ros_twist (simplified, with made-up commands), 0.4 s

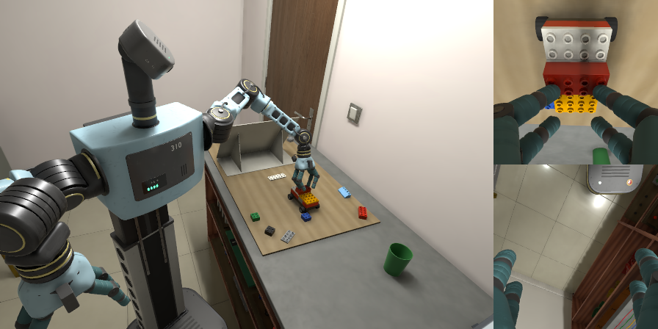R 348 -323 1253, 0 0 -100, 0 100 0, 112, tips 19 -66 131, 19 66 131, -19 66 131, -19 -66 131. L 247 598 979, 33 -14 -93, 40 92 0, 30, tips 18 24 131, 19 -23 130, -19 -24 131, -19 24 131. Base. Camera 690 -334 1702, -55 64 -53, 74 67 4

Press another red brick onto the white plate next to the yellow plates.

right_twist: {linear: {x: -0.001, y: -0.004, z: -0.001}, angular: {x: 0.00, y: 0.00, z: 0.00}}
right_gripper: {position: 0.112}
right_thumb: {thumb_x: 0.000, thumb_y: 0.000, thumb_z: 0.000}
right_index: {index_x: 0.000, index_y: 0.000, index_z: 0.000}
right_middle: {middle_x: 0.000, middle_y: 0.000, middle_z: 0.000}
right_ring: {ring_x: 0.000, ring_y: 0.000, ring_z: 0.000}
left_twist: {linear: {x: -0.002, y: -0.002, z: -0.001}, angular: {x: 0.01, y: 0.00, z: 0.00}}
left_gripper: {position: 0.034}
left_thumb: {thumb_x: 0.000, thumb_y: 0.000, thumb_z: 0.000}
left_index: {index_x: 0.000, index_y: -0.004, index_z: 0.000}
left_middle: {middle_x: 0.000, middle_y: 0.000, middle_z: 0.000}
left_ring: {ring_x: 0.000, ring_y: 0.000, ring_z: 0.000}
cmd_vel: {linear: {x: 0.000, y: 0.000}, angular: {z: 0.000}}
